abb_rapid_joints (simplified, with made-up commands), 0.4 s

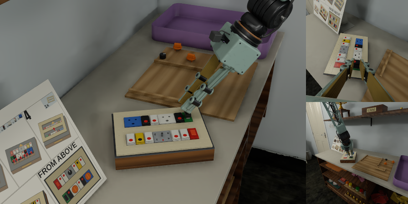R joints 7 48 111 112 23 -146, 922 18 109, 51 31 -81, 52 -85 0, 24. Torso joints 176. Base. Camera 614 936 758, 35 -75 -56, -91 -41 -1
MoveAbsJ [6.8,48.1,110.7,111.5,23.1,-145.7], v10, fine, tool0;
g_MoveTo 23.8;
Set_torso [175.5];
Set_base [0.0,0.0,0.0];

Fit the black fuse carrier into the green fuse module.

g_MoveTo 0.0;
Set_base [0.0,0.2,0.0];
